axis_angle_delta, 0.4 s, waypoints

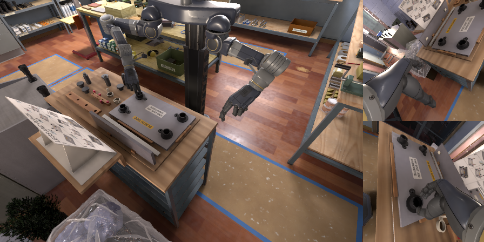R 388 -158 936, 0 0 -100, 72 69 0, 31, tips 15 24 125, 24 70 126, 6 70 125, -10 40 65, -21 38 59. L 449 440 1068, 0 0 -100, -79 62 0, 96, tips 15 12 123, 23 -106 124, 6 -106 125, -10 -40 66, -22 -39 60. Base. Camera 1001 509 1605, -57 -34 -75, -48 88 -4

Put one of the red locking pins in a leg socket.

right position: 1.7 -4.3 1.2; rotation: 0.06 -0.08 -1.00 6.6; gripper: 0.7; thumb: 0.1 1.3 -0.3; index: -0.1 -0.9 -0.2; middle: 0.0 -0.7 -0.2; ring: 0.0 0.0 0.0; little: 0.0 0.1 -0.1
left position: 0.0 0.0 0.0; thumb: 0.0 0.0 0.0; index: 0.0 0.0 0.0; ring: 0.0 0.0 0.0; little: 0.1 0.1 0.0
base: 0.0 0.0 0.0
